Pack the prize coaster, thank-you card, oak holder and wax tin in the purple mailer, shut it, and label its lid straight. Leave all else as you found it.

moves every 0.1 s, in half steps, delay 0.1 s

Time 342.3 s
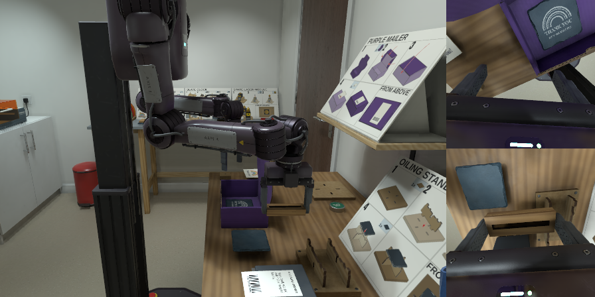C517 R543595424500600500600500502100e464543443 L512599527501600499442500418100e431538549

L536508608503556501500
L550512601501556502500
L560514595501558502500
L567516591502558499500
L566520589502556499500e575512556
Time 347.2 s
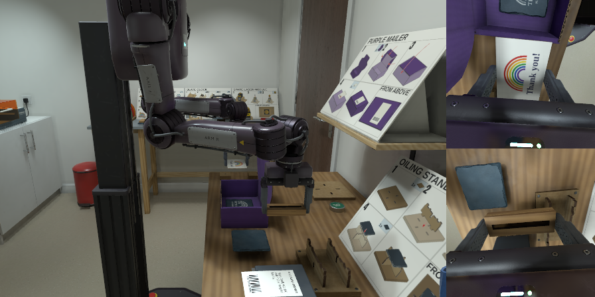C517 R544595424500600500600500502100e464543443 L517601524500600501400500496073e439541548

L508508383
L507524402497502499500
L505536426497502499500
L501526461
L499508489
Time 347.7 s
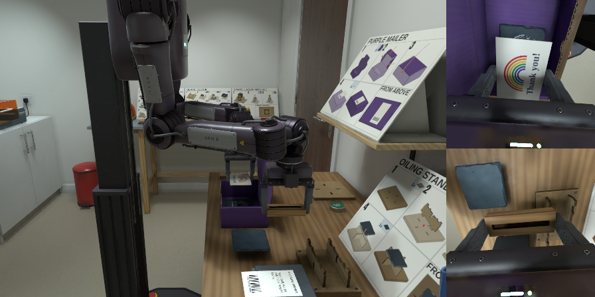C517 R543595424500600500600500502100e464543443 L519606499500600501400500498073e452543551

hold
hold
hold
hold
hold
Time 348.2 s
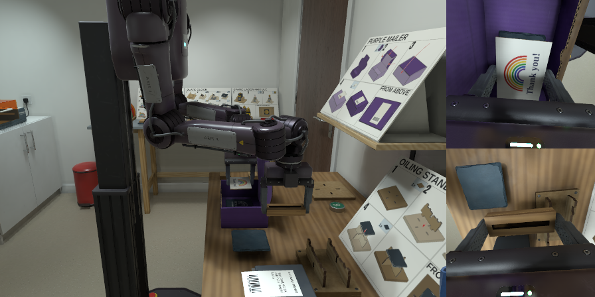C517 R543595424500600500600500502100e464543443 L519607498500600500400500498073e453543552

L499500503
hold
hold
hold
L497528499
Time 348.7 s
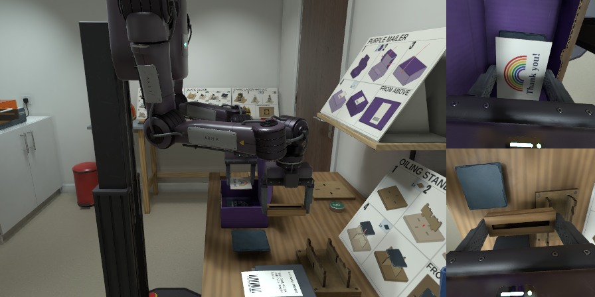C517 R543595424500600500600500502100e464543443 L519607498500600500400500498073e453543552

L497560499
L499570503
L499566503
L497552502
L497536502499500498513
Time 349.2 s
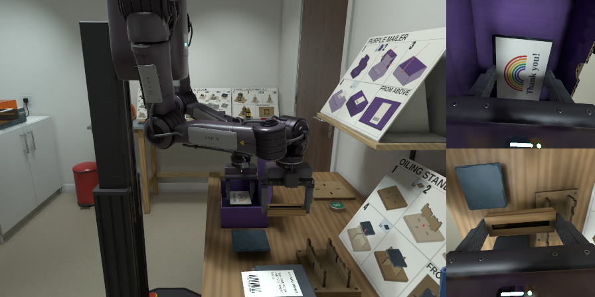C517 R544595424500600500600500502100e464543443 L519624498500600500400500498073e463542560

L498520501
L497510499
hold
L498500501
hold
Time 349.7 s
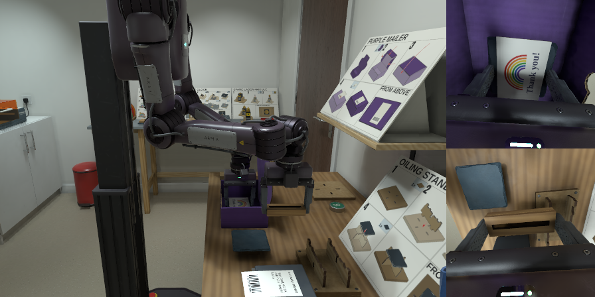C517 R543595424500600500600500502100e464543443 L518627498501600500400501498086e465542560

hold
hold
L497492499
L499460498
L499422498498498501500
L495398507495492496500
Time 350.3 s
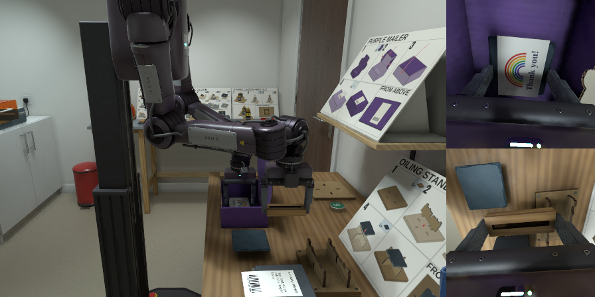C517 R544595424500600500600500502100e464543443 L519621497500600500400500497086e460542558

L492390523491484491497
L484406557487474489500
L476430589483466486500
L491454606481464486497
L513470614479464487497
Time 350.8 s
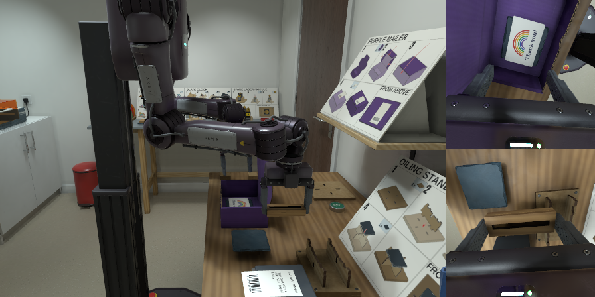C517 R543595424500600500600500502100e464543443 L516598509510599490403507478083e438540558

L543484613477464488500
L561492605476466490500e542520412
L575496593475466491500e583528465
L583498587473466492500e581522546
L583500582474470494500e564510595
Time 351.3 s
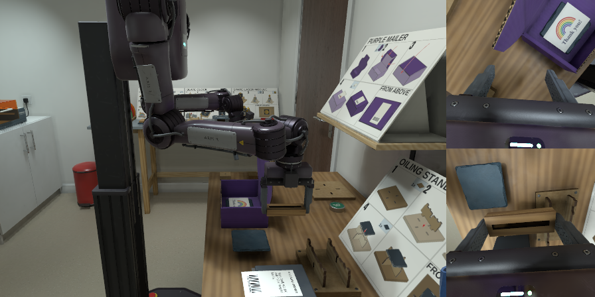C517 R543595424500600500600500502100e464543443 L529594537526593473416508446080e437541543

L573500574478474494500e549498596
L541498544486484496500e528496558
L511496512e509498520
hold
hold
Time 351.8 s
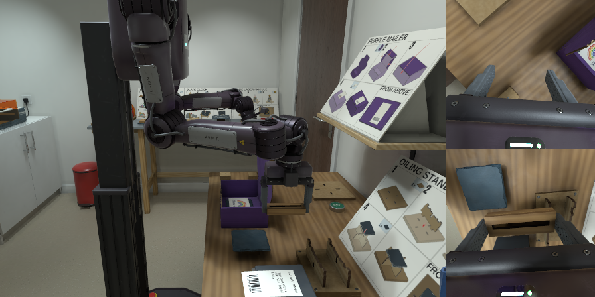C517 R543595425500600500600500502100e464543443 L545594552535586463428499430080e448542561

hold
hold
B503501495
B513503482
B526506464
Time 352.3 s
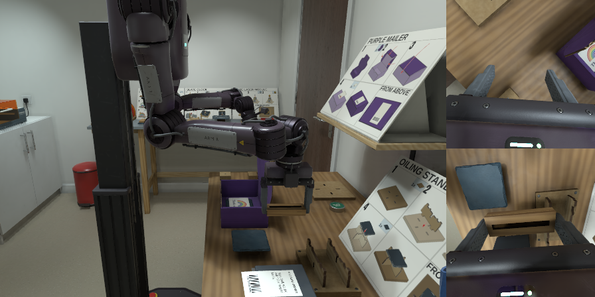C517 R543595423500600500600500500100e465543443 L546593551535586463427500431080e452542561

L506502499 B535508452
B537509448
B533508454
B523505468
B510502486
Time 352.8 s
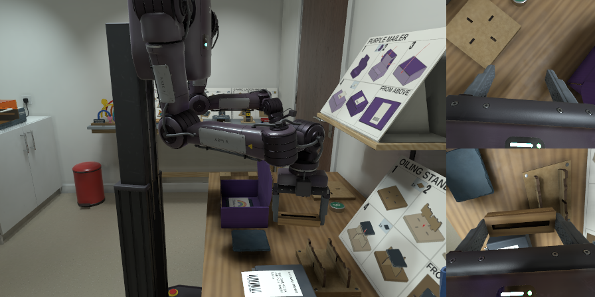C517 R550596411499600500599501485100e474543443 L573594537528587458417499444080e478542562

hold
hold
hold
hold
hold
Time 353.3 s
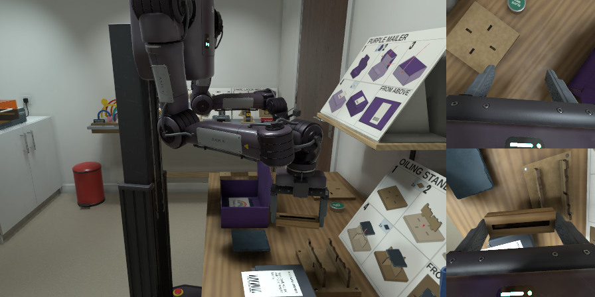C517 R547595409500600500598500482100e474543443 L574593534528586458416500446080e482541561

hold
hold
hold
hold
L528510464494500473500
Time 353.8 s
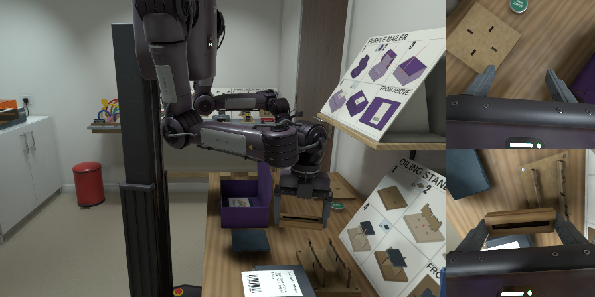C517 R549595409500600500598500482100e475543443 L575594534527586458416500446080e482541561

L560522432490502449500
L565528420492500449500
L568532416496498461500
L567540412500498488500
L563546412505500520500
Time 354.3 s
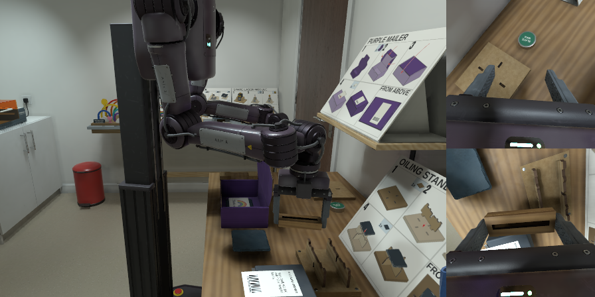C517 R549595409500600500598500482100e475543443 L591601515553570452420524445080e480543549

L554554420507500542500
L539562435510500550500
L521544456507500537500
L504514482504500516500
hold
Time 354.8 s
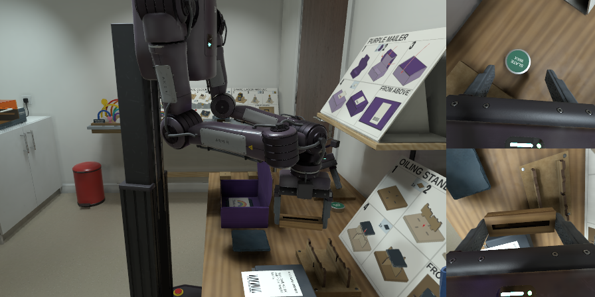C517 R550595409500600500598500482100e475543443 L602615497528586457416501446080e504542541

L495496503
hold
hold
hold
hold
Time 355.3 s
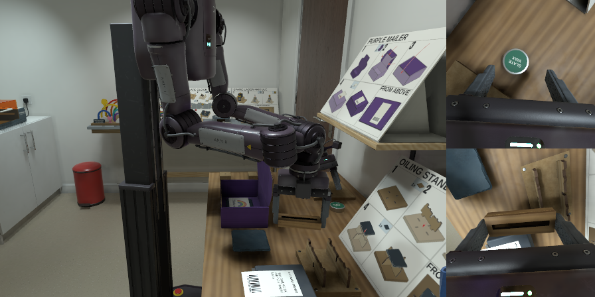C517 R549595409500600500598500482100e475543443 L601615497527587458416500447080e505542541

L498498501
hold
hold
hold
L502502499
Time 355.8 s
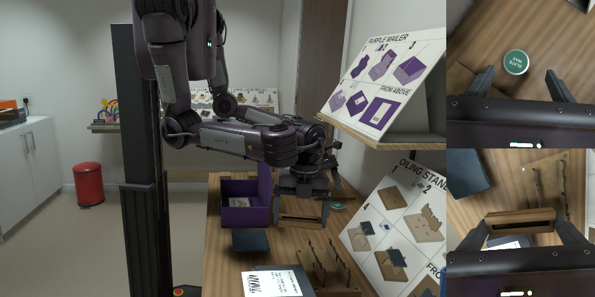C517 R549595409500600500598500482100e475543443 L602615497527587458416500447080e505542541

L511516499
L517532497
L517536493
L512532489
L507526487
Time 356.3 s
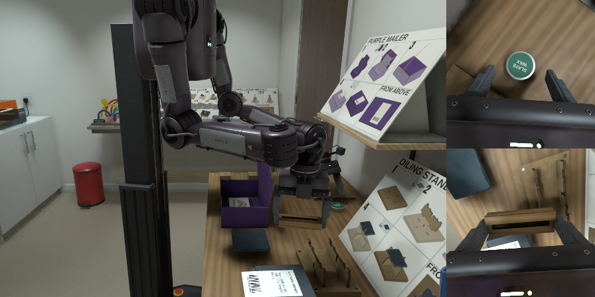C517 R549595409500600500598500482100e475543443 L605621496527587458415500447080e511540540

L504524486
L503518489
L502510495
L502502499
hold
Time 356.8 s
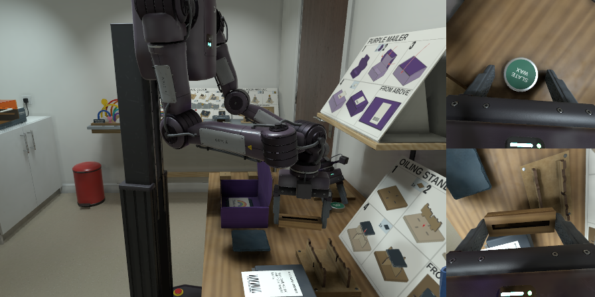C517 R549595409500600500598500482100e475543443 L607627493527587458415500447080e516538539

hold
L496498500500500500460
L496498500500500500460
L498498501500500500460
hold
L498498501500500500460
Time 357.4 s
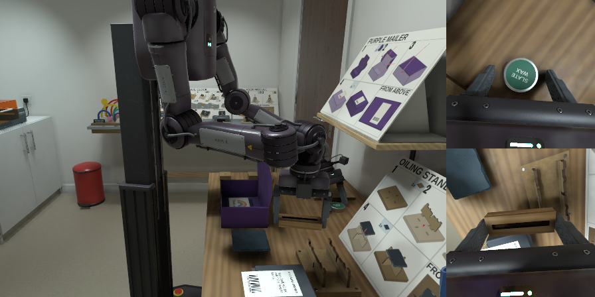C517 R549595409500600500598500482100e475543443 L607627493527587458415500447066e517538539

L498498501500500500460
L498498501500500500490
L498498501500500500490
L498498501500500500490
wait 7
L496498500
hold
